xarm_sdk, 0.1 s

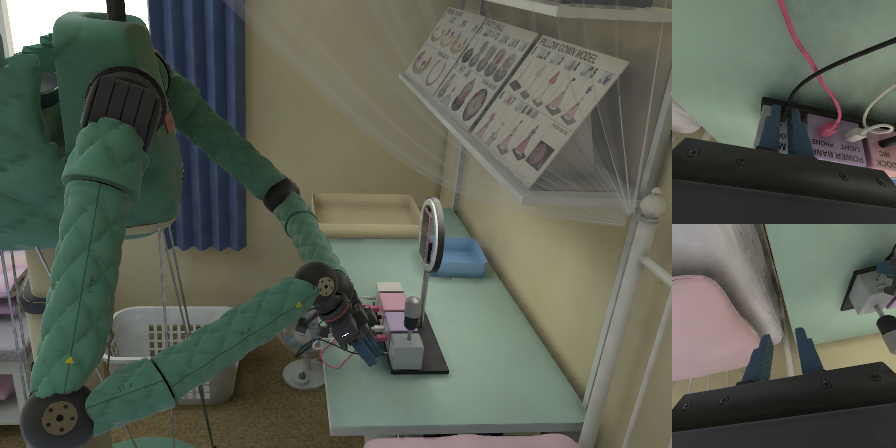R 552 -420 195, 57 -8 -82, 13 99 0, 30. L 637 -216 54, 53 -7 -84, 14 99 0, 11. Base. Camera 213 -1445 959, 22 89 -40, 98 -22 5
right.set_servo_cartesian([551.8, -419.6, 194.8, -179.8, 35.3, 172.8])
right.set_gripper_position(229)
left.set_servo_cartesian([636.8, -215.7, 54.1, 179.8, 32.5, 172.1])
left.set_gripper_position(83)
base.move(0.0, 0.0, 0.0)

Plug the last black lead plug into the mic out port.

right.set_servo_cartesian([551.9, -419.6, 194.7, -179.9, 35.3, 172.8])
left.set_servo_cartesian([642.9, -216.5, 54.6, 179.6, 32.9, 172.5])
left.set_gripper_position(0)
